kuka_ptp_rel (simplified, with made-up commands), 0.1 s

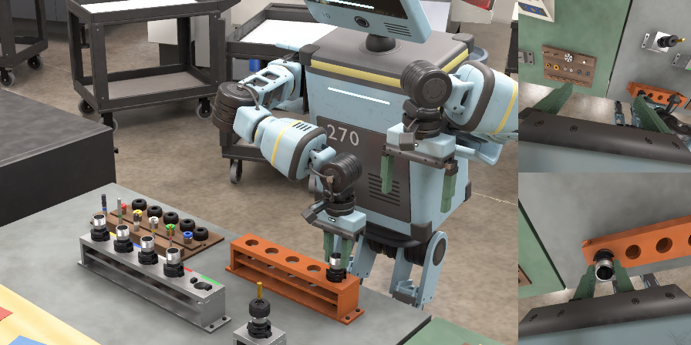R joints 104 -7 -104 89 94 -76 96, 344 117 132, -1 0 -100, 0 -100 0, 32. L joints 130 55 -96 90 -73 108 -143, 457 357 401, 0 0 -100, 0 -100 0, 110. Torso joints 503. Base. Camera 1644 998 1021, -70 -59 -40, -65 76 0

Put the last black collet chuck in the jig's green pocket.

R: PTP_REL {A1 0.59, A2 0.18, A3 0.66, A4 0.33, A5 0.50, A6 -0.58, A7 0.05}
R: GRIP(0.0)
L: PTP_REL {A1 0.02, A2 0.02, A3 0.01, A4 0.08, A5 0.02, A6 0.01, A7 0.06}
